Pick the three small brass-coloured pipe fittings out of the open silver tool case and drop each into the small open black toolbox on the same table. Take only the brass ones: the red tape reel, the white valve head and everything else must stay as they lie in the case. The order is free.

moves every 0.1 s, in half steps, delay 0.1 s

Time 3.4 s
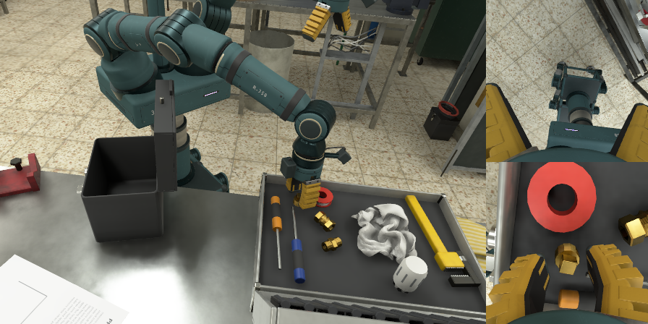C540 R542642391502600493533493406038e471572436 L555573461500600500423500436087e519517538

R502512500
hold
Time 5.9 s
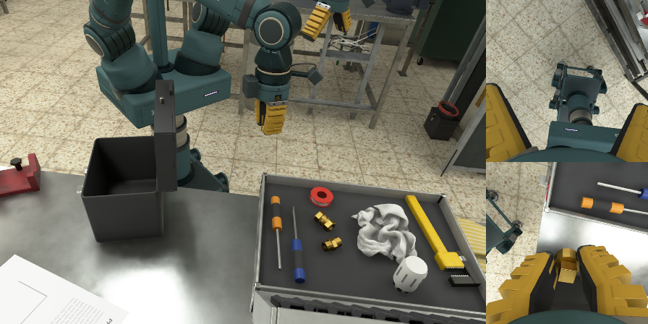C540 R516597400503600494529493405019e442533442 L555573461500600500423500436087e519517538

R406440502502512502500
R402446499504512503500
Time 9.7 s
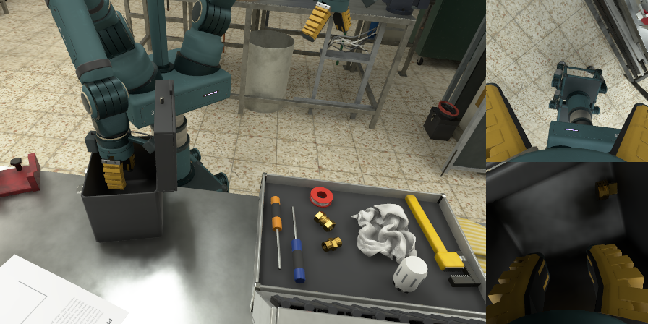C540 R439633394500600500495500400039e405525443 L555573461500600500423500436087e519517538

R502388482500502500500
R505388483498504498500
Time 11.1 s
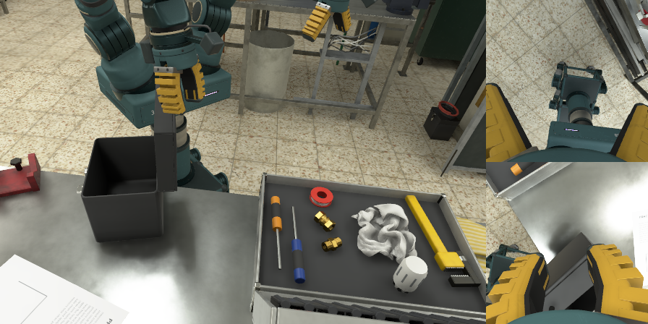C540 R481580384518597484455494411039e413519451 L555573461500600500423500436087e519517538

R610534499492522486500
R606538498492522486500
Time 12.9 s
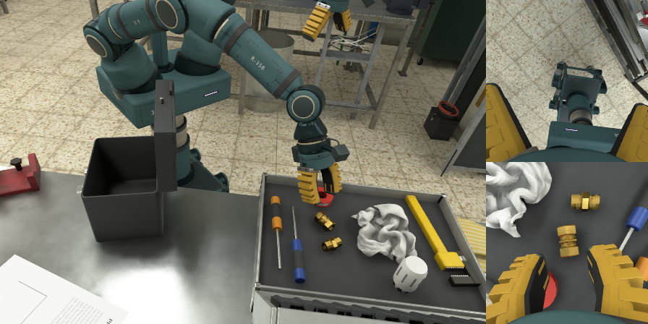C540 R550629380529587459418500443039e470557443 L555573461500600500423500436087e519517538

R506522491500502500500
R512542482
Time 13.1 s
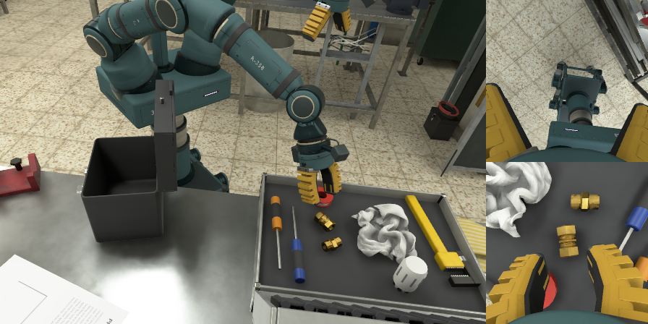C540 R550629380529587459418500443039e470557443 L555573461500600500423500436087e519517538

R515554474
R516554472
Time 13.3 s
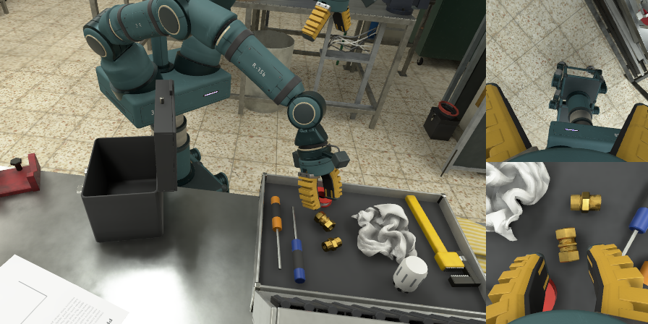C540 R551634379528587459418500443039e472562442 L555573461500600500423500436087e519517538

R513546476
R511530486500500498461
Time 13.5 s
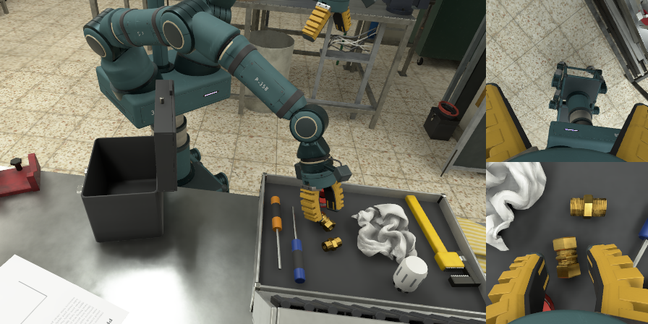C540 R553638376528587459418500443039e474569441 L555573461500600500423500436087e519517538

R505516493
R503508496
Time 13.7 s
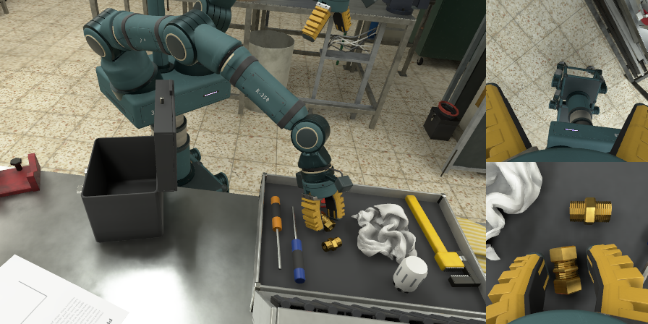C540 R554643374528587459418500443039e475573440 L555573461500600500423500436087e519517538

hold
hold
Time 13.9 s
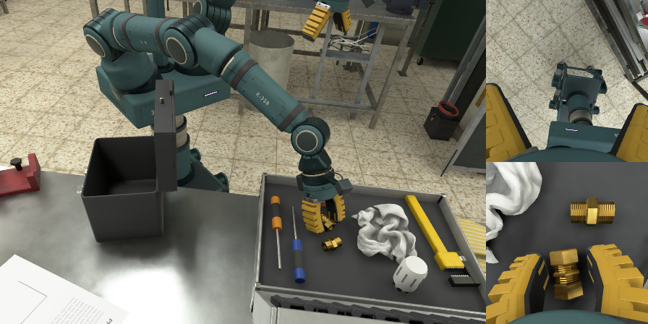C540 R555644373529587459418500443039e475575439 L555573461500600500423500436087e519517538

hold
hold
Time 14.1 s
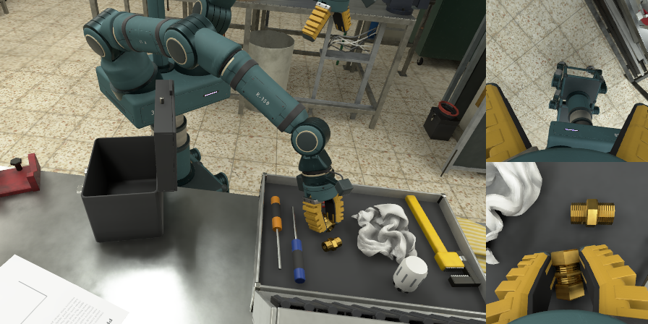C540 R555644373529587459418500443023e475575439 L555573461500600500423500436087e519517538

hold
hold
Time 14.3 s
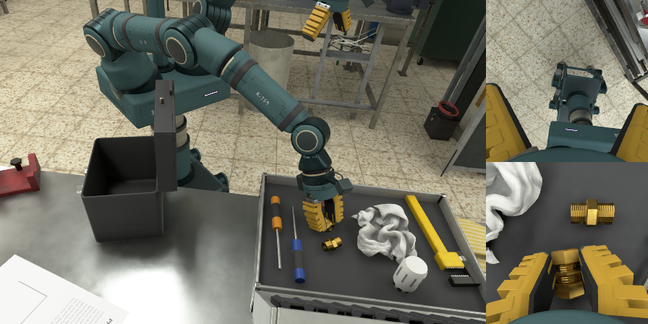C540 R555644373529587459418500443022e475575439 L555573461500600500423500436087e519517538

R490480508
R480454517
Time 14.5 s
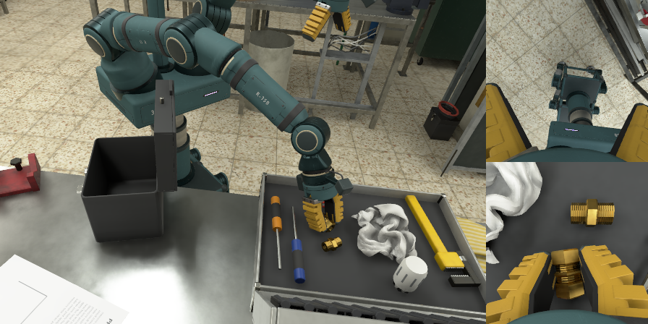C540 R555644373529587459418500443022e475575439 L555573461500600500423500436087e519517538

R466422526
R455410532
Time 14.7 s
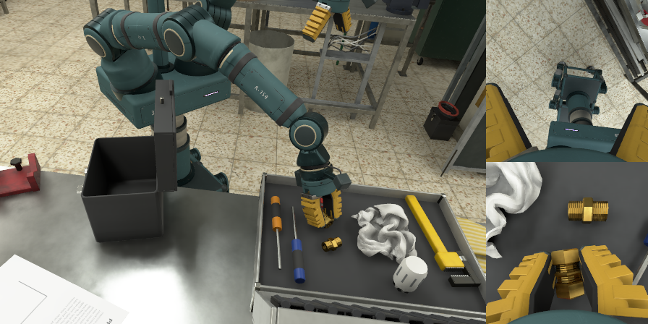C540 R553640375529586459418501443023e473568440 L555573461500600500423500436087e519517538

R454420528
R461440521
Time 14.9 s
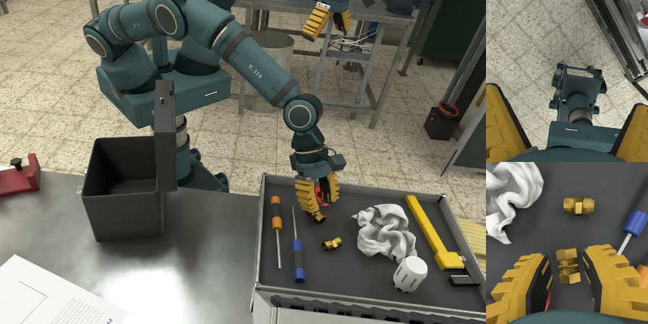C540 R548630378529586459418501443034e469557442 L555573461500600500423500436087e519517538

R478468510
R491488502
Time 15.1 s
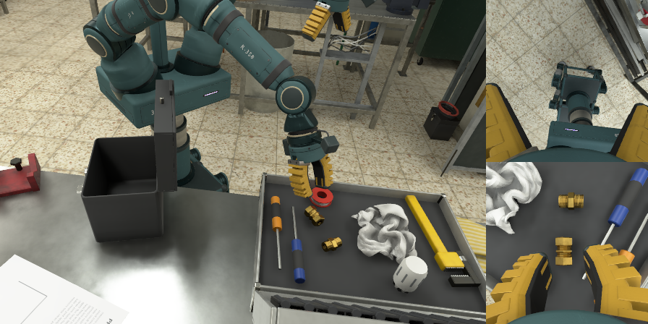C540 R544623381529586459418501443023e465549444 L555573461500600500423500436087e519517538

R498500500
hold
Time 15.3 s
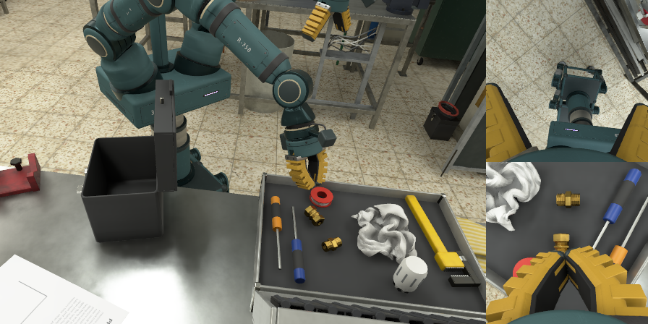C540 R543622381529586459418501443000e464547445 L555573461500600500423500436087e519517538

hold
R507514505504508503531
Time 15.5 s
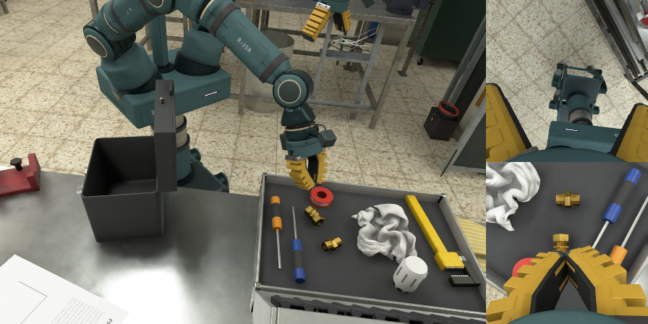C540 R543622381529587459418501443000e464547445 L555573461500600500423500436087e519517538

R514528511509514506500
R518536512511516508500
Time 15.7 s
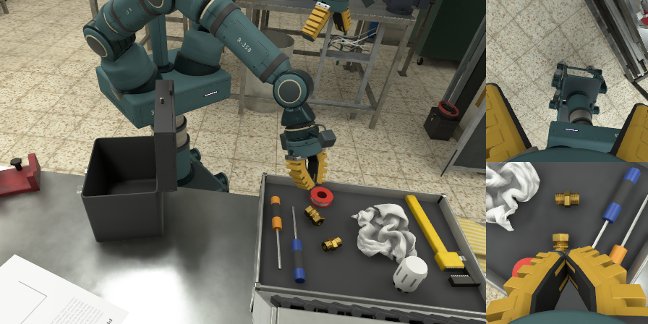C540 R543622381528587459417501444000e465548445 L555573461500600500423500436087e519517538

R517530509509516506500
R509518508506510503500
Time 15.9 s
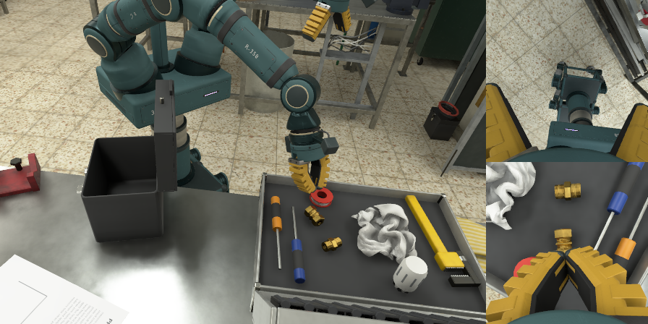C540 R545626382523589461413500450001e468552445 L555573461500600500423500436087e519517538

hold
R500500500
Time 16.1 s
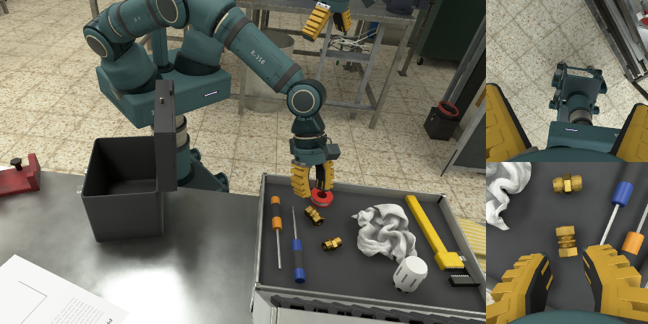C540 R546629383520591463411500454033e470555445 L555573461500600500423500436087e519517538

hold
hold
hold
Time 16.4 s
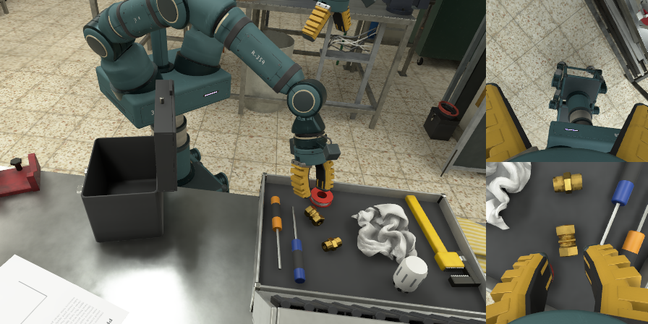C540 R546629383520591463411500454033e470555445 L555573461500600500423500436087e519517538

R504522491
R509544483500502500500
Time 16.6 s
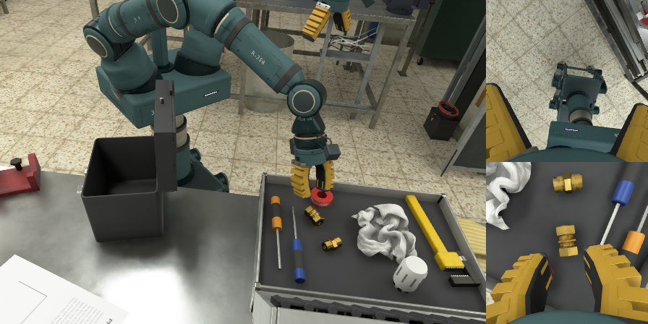C540 R546629383520591462411500454033e470555445 L555573461500600500423500436087e519517538

R513560476
R513556474
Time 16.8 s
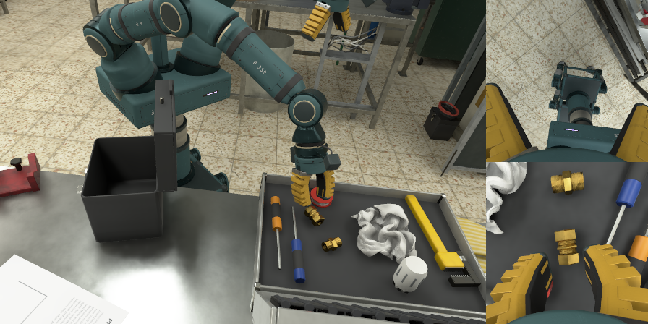C540 R547633382519591463411500454033e472559444 L555573461500600500423500436087e519517538

R508546481
R507532487500500500467
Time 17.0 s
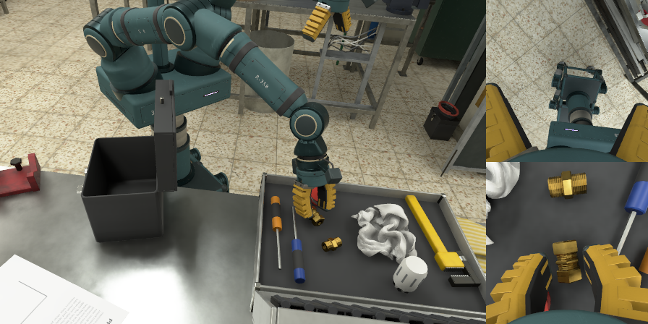C540 R549641378519591463411500455033e474566442 L555573461500600500423500436087e519517538

R504518493
hold
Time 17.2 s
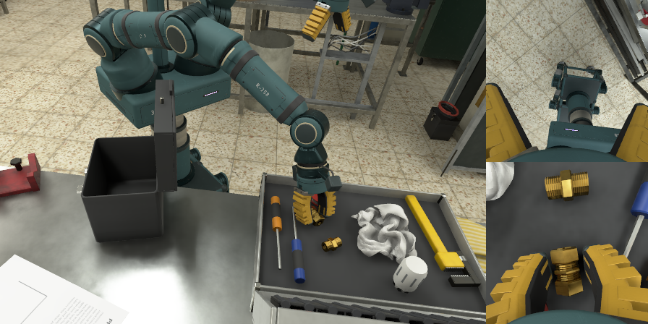C540 R549644377519591463411500455033e475570441 L555573461500600500423500436087e519517538

R500502500
R500500500
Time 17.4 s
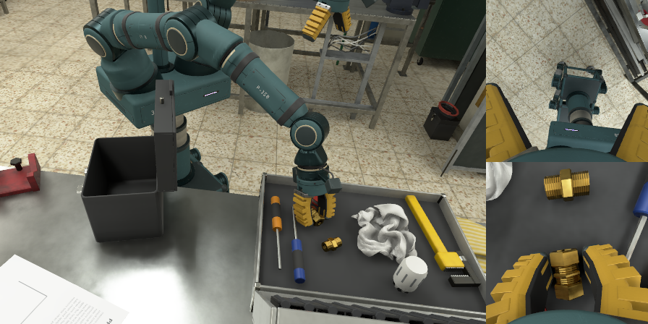C540 R549644377519591463411500455026e475571441 L555573461500600500423500436087e519517538

hold
hold
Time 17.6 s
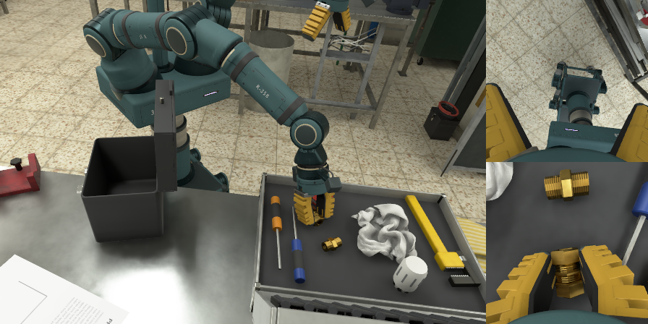C540 R549644377519591463411500455022e475571441 L555573461500600500423500436087e519517538

hold
hold
R493480507
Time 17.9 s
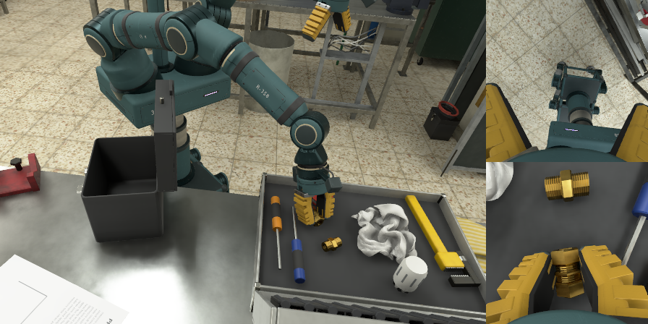C540 R549644377519591463411500455022e475570441 L555573461500600500423500436087e519517538

R482454517
R468424526
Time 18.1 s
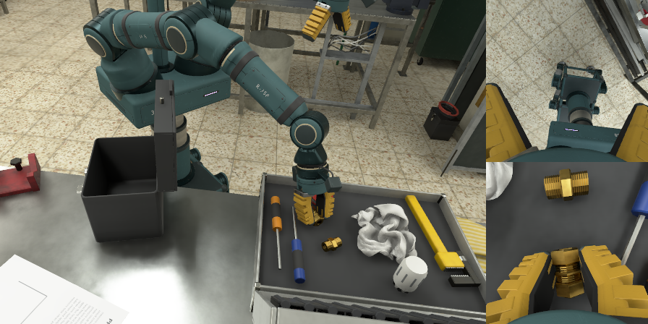C540 R549643378519591463411500455022e475569441 L555573461500600500423500436087e519517538

R457410532
R456418528
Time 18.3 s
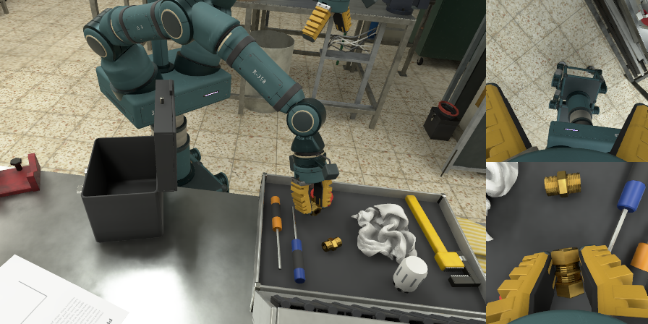C540 R546635380519591462411500455022e472559443 L555573461500600500423500436087e519517538

R462440519
R478466510
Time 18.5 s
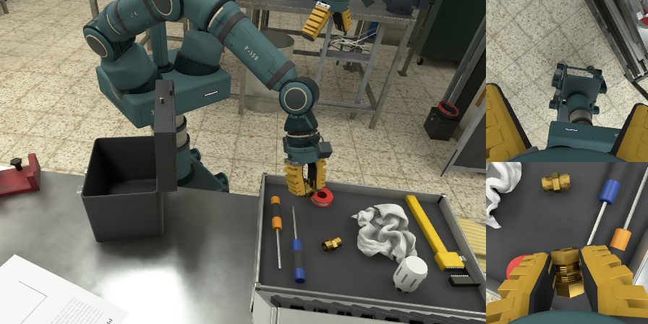C540 R541626384520591462411500455022e467550446 L555573461500600500423500436087e519517538

hold
hold
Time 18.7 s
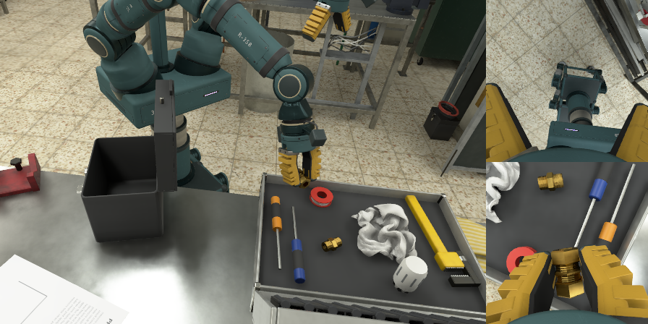C540 R538622385519591462411500455022e464545447 L555573461500600500423500436087e519517538

hold
R482476507
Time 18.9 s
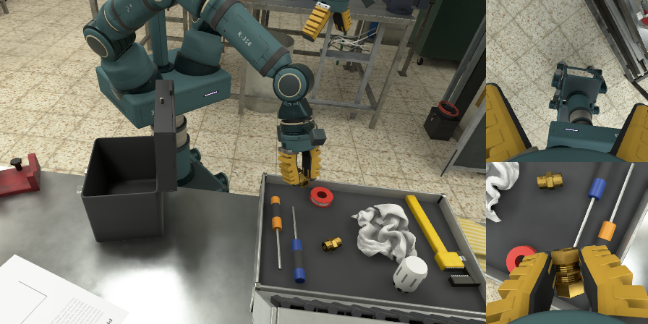C540 R538622385519591463411500455022e464545447 L555573461500600500423500436087e519517538

R460450515
R441428521502502500500
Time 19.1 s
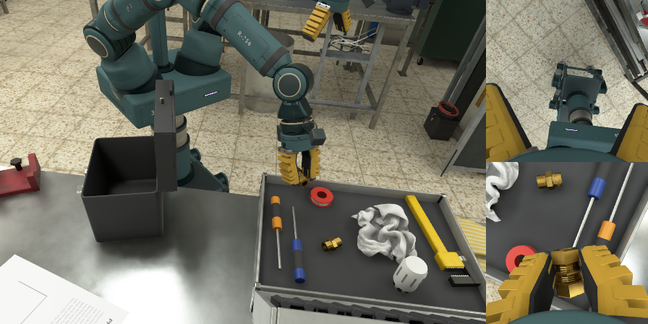C540 R537620385519591463411500455022e463544447 L555573461500600500423500436087e519517538

R426424522507504504500
R417426520513506507500
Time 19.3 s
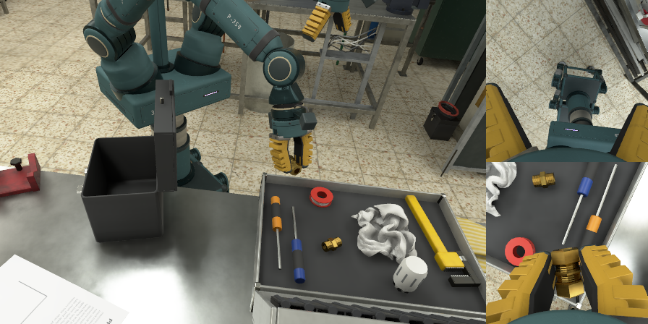C540 R533615387519591462411500455022e457536450 L555573461500600500423500436087e519517538

R413430518517506507500
R411432517517506507500
